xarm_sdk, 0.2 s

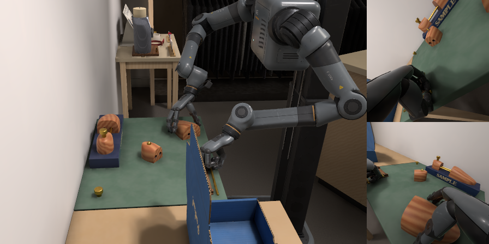R 404 72 28, -19 38 -91, 90 44 0, 96, tips 17 -13 122, 29 106 123, 6 107 125, -18 107 121. L 330 344 2, 2 31 -95, -96 -26 -11, 0, tips 17 -35 108, 25 -54 109, 6 -44 75, -13 -40 67. Base. Camera 474 1337 703, -4 -89 -46, -100 4 2
right.set_servo_cartesian([404.4, 71.8, 27.6, -179.8, -24.9, 115.7])
right.set_gripper_position(850)
right.move_thumb(16.9, -12.7, 121.9)
right.move_index(29.1, 106.0, 123.5)
right.move_middle(5.6, 107.0, 124.6)
right.move_ring(-18.0, 106.8, 121.1)
left.set_servo_cartesian([329.9, 344.4, 1.7, -173.5, 17.0, -72.7])
left.set_gripper_position(0)
left.move_thumb(17.1, -35.2, 107.6)
left.move_index(24.6, -53.9, 108.7)
left.move_middle(5.6, -43.9, 74.6)
left.move_ring(-13.1, -40.1, 66.6)
base.move(0.0, 0.0, 0.0)

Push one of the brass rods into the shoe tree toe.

right.set_servo_cartesian([404.5, 71.8, 28.1, -179.8, -24.9, 115.7])
right.move_thumb(16.8, -12.7, 121.9)
left.set_servo_cartesian([329.2, 344.5, -0.2, -173.6, 17.1, -72.7])
left.move_thumb(17.9, -38.4, 105.9)
left.move_index(24.6, -50.9, 107.2)
left.move_middle(5.6, -43.9, 72.1)
left.move_ring(-13.1, -40.1, 64.1)
